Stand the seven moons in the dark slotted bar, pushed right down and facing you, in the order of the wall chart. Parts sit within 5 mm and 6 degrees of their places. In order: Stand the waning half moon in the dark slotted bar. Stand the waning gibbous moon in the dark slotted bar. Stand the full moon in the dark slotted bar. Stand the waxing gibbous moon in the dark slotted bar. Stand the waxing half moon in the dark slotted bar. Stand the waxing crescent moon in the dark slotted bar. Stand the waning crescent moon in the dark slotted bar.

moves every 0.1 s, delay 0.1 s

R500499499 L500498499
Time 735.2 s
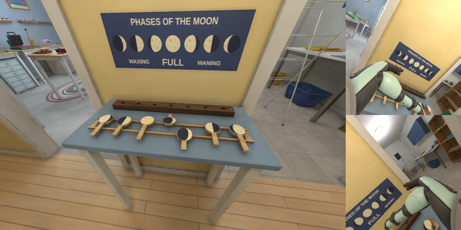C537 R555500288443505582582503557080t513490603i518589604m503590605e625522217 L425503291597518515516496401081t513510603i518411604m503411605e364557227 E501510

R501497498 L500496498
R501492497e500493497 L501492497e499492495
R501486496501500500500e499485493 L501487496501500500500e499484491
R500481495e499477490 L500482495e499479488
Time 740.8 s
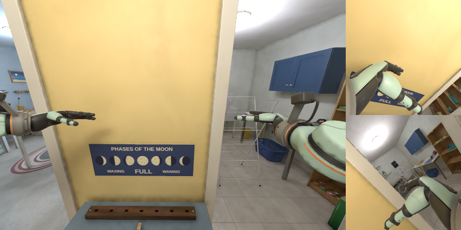C515 R556524339443505582582503557080t513490603i518589604m503590605e610513237 L427528342597518515516496401081t513510603i518411604m503411605e366562255 E501510

hold
hold
E500501
E507514
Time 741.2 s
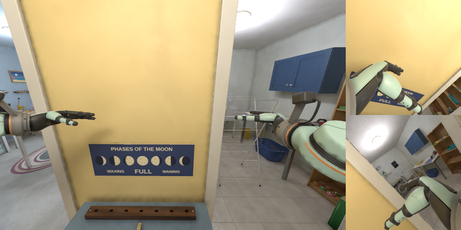C515 R556524339443505582582503557080t513490603i518589604m503590605e610513237 L427527341597518516517496401081t513510603i518411604m503411605e366562255 E501510

E522541
E539574
E553600
E557609
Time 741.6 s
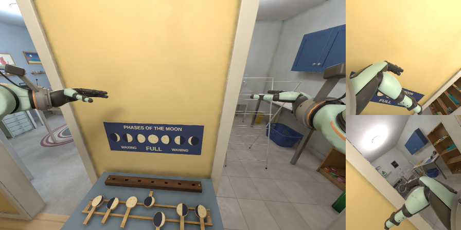C526 R568520332452505588588503548080t513490603i518589604m503590605e610508225 L439523349598518505506496400081t513510603i518411604m503411605e369558269 E507522

E552598
E536569
hold
hold
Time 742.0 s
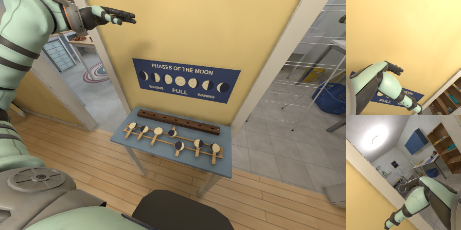C549 R588512318471505596596503529080t513490603i518589604m503590605e608500205 L465515361597518485485496401081t513510603i518411604m503411605e381550298 E519545

hold
hold
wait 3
Lm500501500
Li498500500m500516499
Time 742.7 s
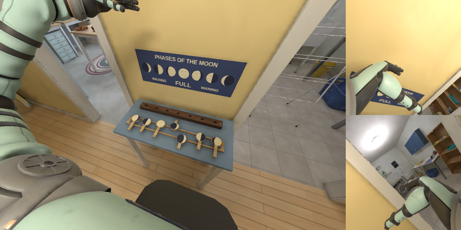C551 R589511317473505596596503527080t513490603i518589604m503590605e607500203 L467515362597518483484496401081t513510603i518411604m503411605e382549300 E520546

Li497500500m500537488
Li496500500m501548468
Li497500500m502537463
Li498500500m502518471
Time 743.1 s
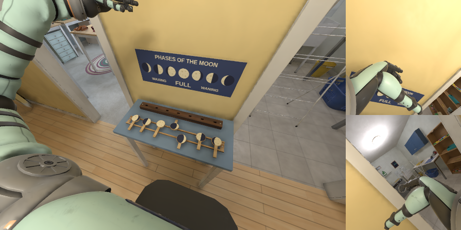C551 R589511317473505596596503527080t513490603i518589604m503590605e607500203 L467515362597518483484496401065t513510603i515411604m504454586e382549300 E520546

Lm501505487
Lm500502494
Li499501500m500500496
L506499497503501502500t500494501i499506501
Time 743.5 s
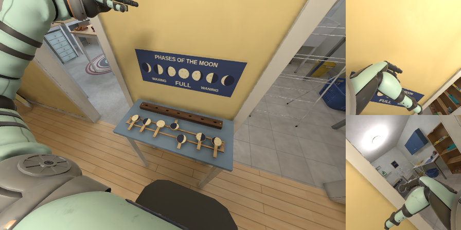C551 R589511317473505596596503527080t513490603i518589604m503590605e607500203 L467515362597518483484496401060t513511603i513411604m505464565e382549300 E520546

L515499494509502505500t500489501i500510501
L525500491515504509500t500485503i500514503m500500498
L535503488520506512500t500497500i500503500m500500499
L540511485523508515500t500495501i500506501
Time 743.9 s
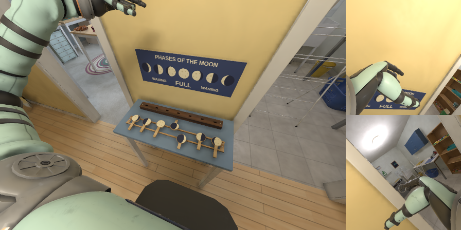C551 R589511317473505596596503527080t513490603i518589604m503590605e607500203 L476516359594530483479511403044t513499605i513423606m505463562e384549303 E520546

L540521484524509517500t500481500i501520499m500500498
L538530484524511517500t500501499i500498499m500500501
L535537484523513517500t500493500i500506500m500501500
L533541484522514516500t500511499i500487499m500500501
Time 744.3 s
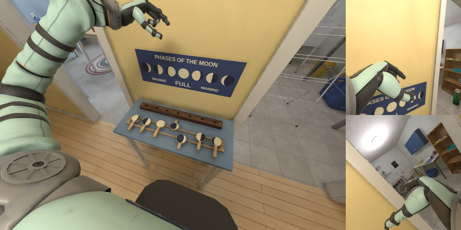C551 R589511317473505596596503527080t513490603i518589604m503590605e607500203 L492528353580558486458536417032t513491606i513431606m505463561e392552311 E520546

L531543484521514515500t500507499
L529545484520516515500i500492499
L527546485520517515500
L526546485520518513500
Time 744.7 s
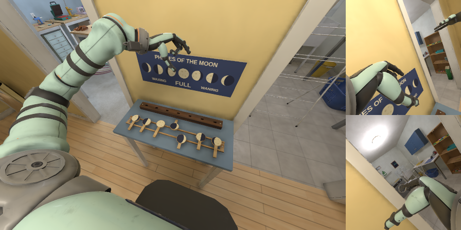C551 R589511317473505596596503527080t513490603i518589604m503590605e607500203 L505549347561579492432547444044t513499605i513422605m505463562e400561318 E520546

L524546485520519512500e524527508
L522547486519521512500e524527506
L521547487519522511500
L520546488519522509500
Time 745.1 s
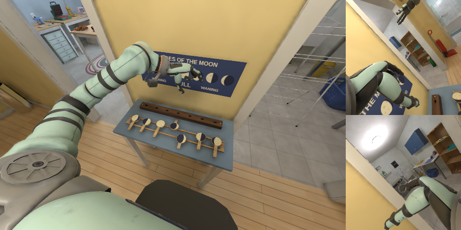C551 R589511317473505596596503527080t513490603i518589604m503590605e607500203 L516571341545589501412544482045t513500604i513422605m505463562e410572321 E520546

L519547488519523508500
L518547488519524507500
L516546489518525506500
L515546490518526505500
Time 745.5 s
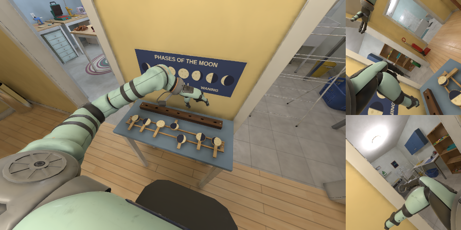C551 R589511317473505596596503527080t513490603i518589604m503590605e607500203 L524593336537592513409533527045t513500604i513422605m505463562e420583321 E520546

L514546491518526504500
L512546492517526503500e522522492
L511547493517527501500
L508545494516526500500
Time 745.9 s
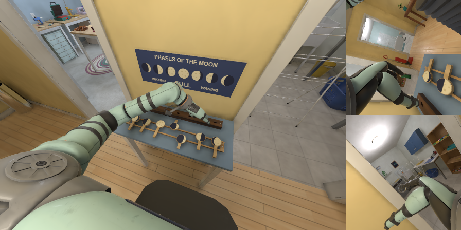C551 R589511317473505596596503527080t513490603i518589604m503590605e607500203 L530614333540589522428516568045t513500604i513421605m505463562e429592318 E520546

L505542495514523500500
L502536497511518500500
L499529499507511500500
L498518499504505500500
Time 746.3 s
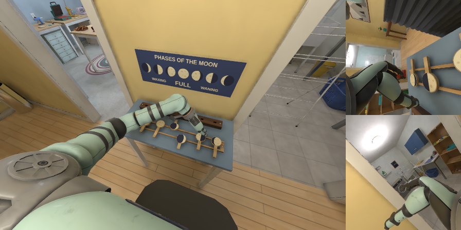C551 R589511317473505596596503527080t513490603i518589604m503590605e607500203 L533633332548584524453502588045t513500604i513421605m505463562e437599314 E520546

L498506499
L499500499500500500500
hold
hold
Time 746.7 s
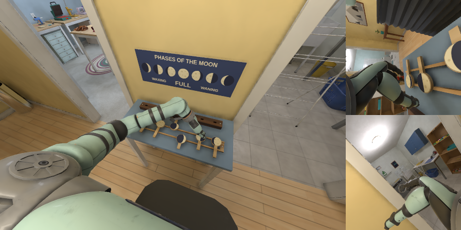C551 R589511317473505596596503527080t513490603i518589604m503590605e607500203 L532636332549584524456500590045t513500604i513421605m505463562e437601313 E520546

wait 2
L499497500
hold
L499498499
hold
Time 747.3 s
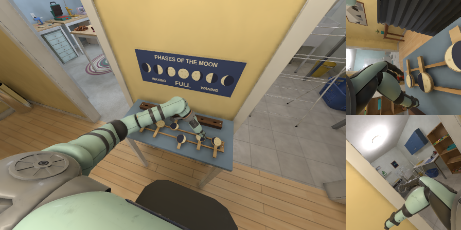C551 R589511317473505596596503527080t513490603i518589604m503590605e607500203 L532636332549584524456500590045t513500604i513421605m505463562e437601313 E520546

hold
L502505498
L505512498500501500500
L505516498
L502518499
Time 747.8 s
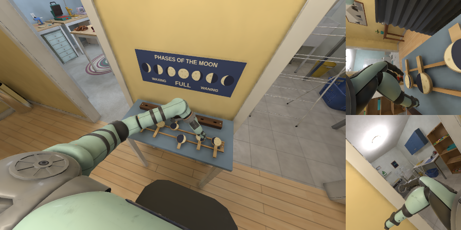C551 R589511317473505596596503527080t513490603i518589604m503590605e607500203 L534639331549584523456500590045t513500604i513421605m505463562e439602312 E520546

L500517499
L499515499501500500500
L499512499
L499510499t500497500i500503500
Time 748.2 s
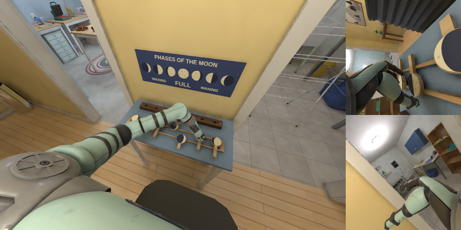C551 R589511317473505596596503527080t513490603i518589604m503590605e607500203 L534647331549584523457500590045t513500604i513421605m505463562e441605310 E520546

L499507499t500495500i500505500
L499504500t500495500i500505500
L499501500t500495500i500505500
Lt500496500i500505500
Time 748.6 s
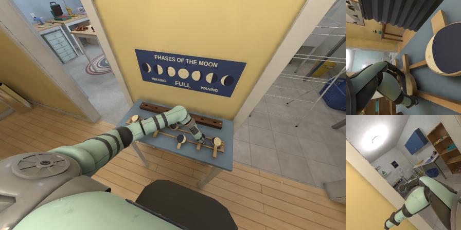C551 R589511317473505596596503527080t513490603i518589604m503590605e607500203 L534651331549584524457500590039t513496604i513426605m505463562e442606308 E520546

Lt500496500i500505500
Lt500501500i500501500
Lt500497500i500504500
Lt500493500i500508500m500500498
Lt501488500i501511500m500500497
hold
Lt501488499i501511499m500500497
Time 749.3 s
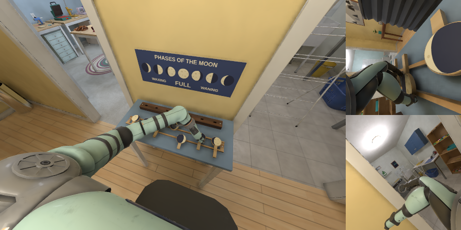C551 R589511317473505596596503527080t513490603i518589604m503590605e607500203 L534651331549584524457500590033t513493605i513430606m505463559e442606308 E520546

Lt500488499m500500497
L500497499
L499486499502500499500m500500497
L499475500505500498500
L499471503512500495500
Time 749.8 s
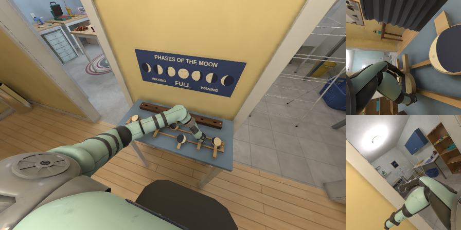C551 R589511317473505596596503527080t513490603i518589604m503590605e607500203 L534647331550583526457498590033t513493605i513430605m505463556e441605309 E520546

L499472507520500492500m500500498
L499475509526500491500
L500479510528500490500
L501482511528500490500e490514484
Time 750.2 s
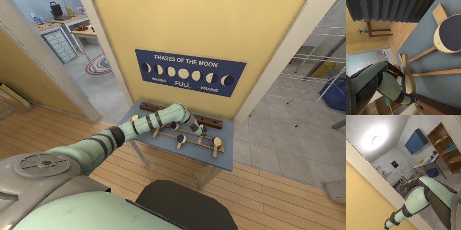C551 R589511317473505596596503527080t513490603i518589604m503590605e607500203 L535635336559564550455474586033t513492605i513430605m505463554e435605308 E520546

L501485511528500490500t501489499m500499499
L500487510529500489500
L500488510529499489500
L500490512529499489500
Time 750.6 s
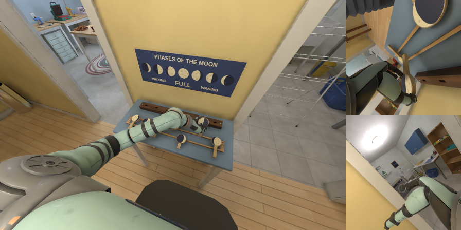C551 R589511317473505596596503527080t513490603i518589604m503590605e607500203 L536628341566527570449449569034t513493604i513430605m505462553e430611301 E520546

L501493515529500490500
L504496519529500490500
L506499524528500490500
L507502526524500491500
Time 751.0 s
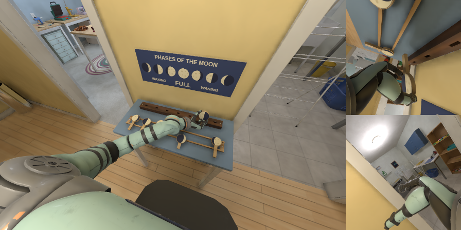C550 R589511317473505596596503527080t513490603i518589604m503590605e607500203 L538624350567485572439433543034t513493604i513430605m505462553e429614296 E520546

L507506525518499493500
L505510521512499495500
L504511516507500498500
L502506509
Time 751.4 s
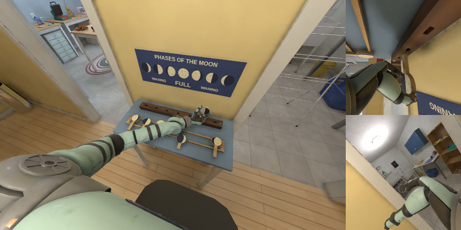C551 R589511317473505596596503527080t513490603i518589604m503590605e607500203 L541626360564462566432431526034t513493604i513430605m505462553e433611302 E520546

hold
hold
hold
L499499499
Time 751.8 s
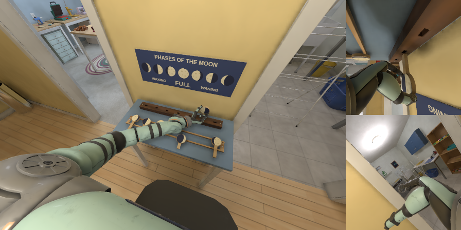C551 R589511317473505596596503527080t513490603i518589604m503590605e607500203 L541628361565461566433430525034t513493604i513430605m505462553e435609305 E520546

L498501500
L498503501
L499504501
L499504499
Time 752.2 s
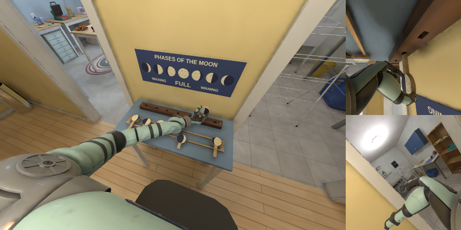C551 R589511317473505596596503527080t513490603i518589604m503590605e607500203 L541629362565461566433430525034t513493604i513430605m505462553e435609305 E520546

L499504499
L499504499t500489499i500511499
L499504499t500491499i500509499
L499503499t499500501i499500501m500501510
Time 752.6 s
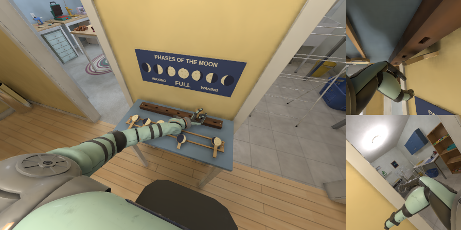C551 R589511317473505596596503527080t513490603i518589604m503590605e607500203 L541631362565461566433430525015t513480603i513444604m505462553e435609305 E520546

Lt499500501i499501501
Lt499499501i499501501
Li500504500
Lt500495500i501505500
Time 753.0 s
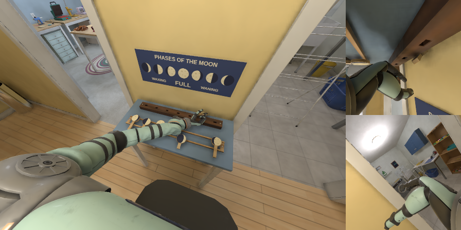C551 R589511317473505596596503527080t513490603i518589604m503590605e607500203 L541632362565461566433430525011t513478604i513446605m505463562e436609305 E520546

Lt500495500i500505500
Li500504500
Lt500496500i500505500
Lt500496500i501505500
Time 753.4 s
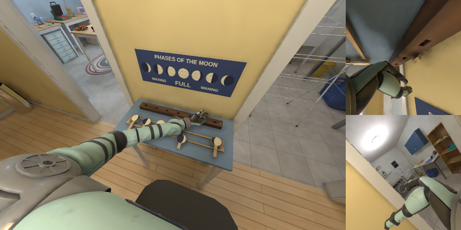C551 R589511317473505596596503527080t513490603i518589604m503590605e607500203 L541632362565461566433430525003t513473604i513451605m505463563e436609305 E520546

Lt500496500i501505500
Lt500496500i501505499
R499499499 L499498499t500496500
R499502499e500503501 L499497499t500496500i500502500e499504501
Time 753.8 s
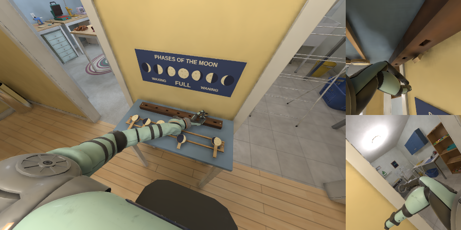C551 R589511317473505596596503527080t513490603i518589604m503590605e607500203 L541632362565461566433430525000t513469604i514457605m505463563e436609305 E520546

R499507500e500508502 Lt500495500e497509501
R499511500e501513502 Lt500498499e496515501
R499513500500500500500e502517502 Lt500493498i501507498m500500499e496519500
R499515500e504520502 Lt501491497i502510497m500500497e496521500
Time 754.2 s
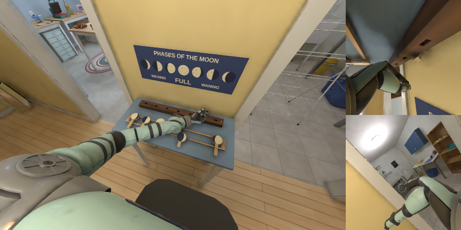C551 R589511316472505596596503527080t513490603i518589604m503590605e607499202 L540628360565462566433430525000t513466605i514456606m505463563e434608303 E520546

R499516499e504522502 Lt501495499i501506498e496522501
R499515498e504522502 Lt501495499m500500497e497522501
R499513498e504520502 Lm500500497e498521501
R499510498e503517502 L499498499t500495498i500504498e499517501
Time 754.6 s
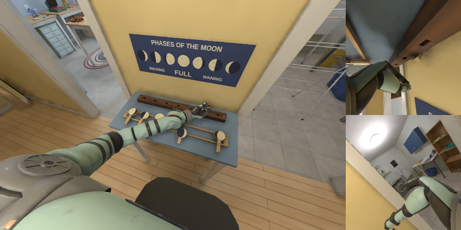C553 R587510312472505596596503527080t513490603i518589604m503590605e607499199 L538619356565462566433430525000t513466605i514458605m505463559e430609299 E520546

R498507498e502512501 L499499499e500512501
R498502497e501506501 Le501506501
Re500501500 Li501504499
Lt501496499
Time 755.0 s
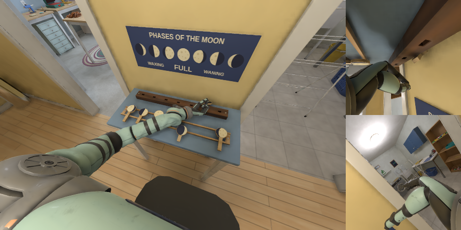C554 R586509310472505596596503527080t513490603i518589604m503590605e607501197 L537614354564461566433430525000t512466604i514457605m505463557e429610297 E520546

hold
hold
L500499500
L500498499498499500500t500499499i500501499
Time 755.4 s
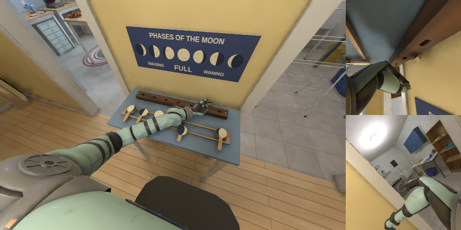C554 R586509310472505596596503527080t513490603i518589604m503590605e607501197 L538615354564461566433430525000t512466604i514457606m505463557e429610297 E520546

L500497498493497500500t500513501i499487502m500500502
L500496497487495500500t500529501i498470502m500500504
L500495497480493500500t500534500i499465500m500500505
L500495498476491500500m500500502
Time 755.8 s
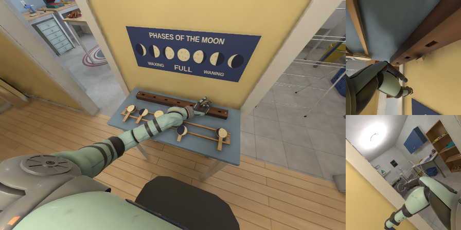C554 R586509310472505596596503527080t513490603i518589604m503590605e608501197 L538614354561472574431434531018t512482606i513439608m505463560e431614293 E520546

L501496500474490500500t500513498m500500502
L502496501473489500500i500496499
L503497502472489501500e525499502
L503498504472489501500e519492514
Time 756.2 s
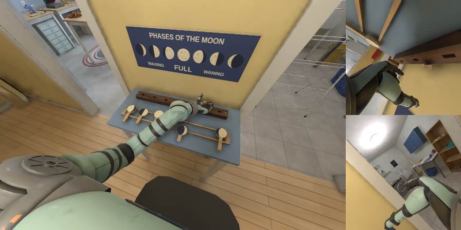C554 R586509310472505596596503527080t513490603i518589604m503590605e607501197 L538614354548506587426449544045t512500604i513421606m505463563e442618287 E520546

L503499505473489500500e514487521
L504500505473490500500i500501500e510482525
L504501506472490501500e513482523
L504502507472490501500e515481522
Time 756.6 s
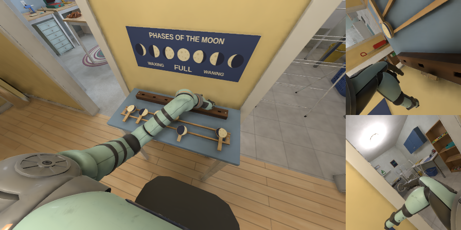C554 R586509310472505596596503527080t513490603i518589604m503590605e607501197 L540616357534542584419468549046t512501604i513421606m505463563e448613295 E520546

L504503508472490500500t500499501e512478523
L504504510472489500500e515478520
L504506511473490500500t500499500e519479517
L505507510475491500500e514477519
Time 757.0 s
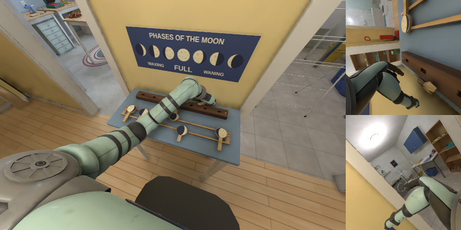C554 R586509310472505596596503527080t513490603i518589604m503590605e607501197 L542619360521575563411488545045t512500605i513422606m505463563e455604304 E520546

L504506510479492500500e513477517
L503507511484494500500e514481511
L504508509489496500500e513485508
L503506506494498500500e509489506
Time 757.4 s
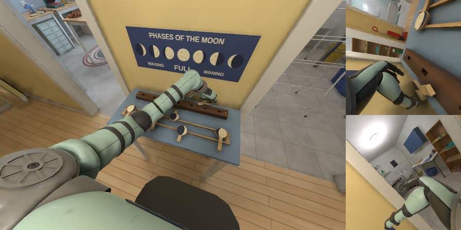C554 R586509310472505596596503527080t513490603i518589604m503590605e607501196 L544624364515590540407500537044t512500604i513422606m505463563e461595311 E520546

L500502503
hold
hold
hold
hold
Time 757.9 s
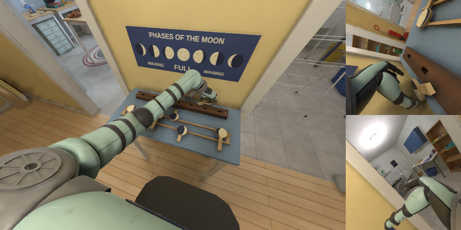C554 R586509310472505596596503528080t513490603i518589604m503590605e607501196 L544625366515592537407501536044t512500604i513422606m505463563e463592312 E520546

L500506502
L500512505500499500500
L500513505
L500511504
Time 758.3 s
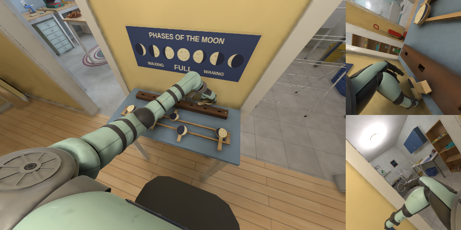C554 R586509310472505596596503527080t513490603i518589604m503590605e607501196 L545629367514592537406501535044t512500604i513422606m505463563e464592312 E520546

L500509503
L500507502
L499505502
L499503501
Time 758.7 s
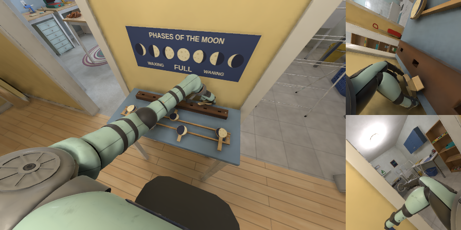C554 R586509310472505596596503527080t513490603i518589604m503590605e607501196 L545634369514592537406501535044t512500604i513422606m505463563e467591312 E520546

hold
hold
Lt500497500i499501499
Lt500494500i499503499
Li500504500
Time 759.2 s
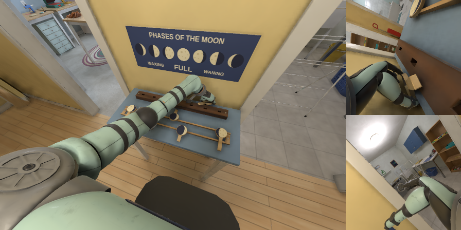C554 R586509310472505596596503527080t513490603i518589604m503590605e607501196 L545635369514592537406501535043t512499604i513423605m505463563e467590312 E520546

Lt500495500i500506500
Lt500495500i500506500
Li500505500
Lt500500501i500501500
Lt501496500i501505500m500500499
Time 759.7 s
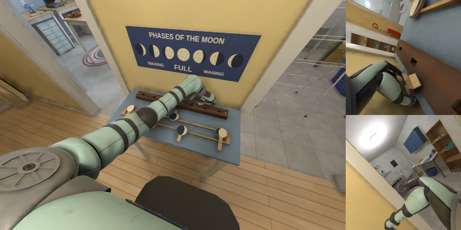C554 R586509310472505596596503527080t513490603i518589604m503590605e607501196 L545635369514592537406501535035t512493604i512428605m505463563e467590311 E520546

Lt501491500i501510500m500500497
Lt501489500i501511500
Lm500500497
Lt501488499i501512499m500500497
hold
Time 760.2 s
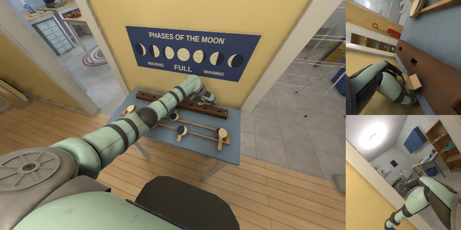C554 R586509310472505596596503528080t513490603i518589604m503590605e607501196 L545634369514592537406501535033t512492605i513430605m505463559e467590312 E520546

Lm500500497
hold
hold
Lm500500498
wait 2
Lm500499498
hold
L498498499
hold
